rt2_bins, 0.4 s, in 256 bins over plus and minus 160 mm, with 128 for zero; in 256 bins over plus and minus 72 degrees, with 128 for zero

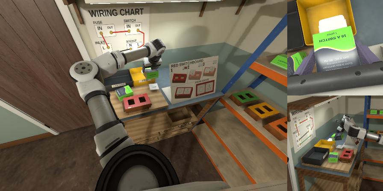R 860 -126 204, 47 7 -88, 17 -99 1, 86. Base. Camera 249 -9 600, 67 -8 -74, -12 -99 0

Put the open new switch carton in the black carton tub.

0 135 130 125 125 144 128 68 128 128 128
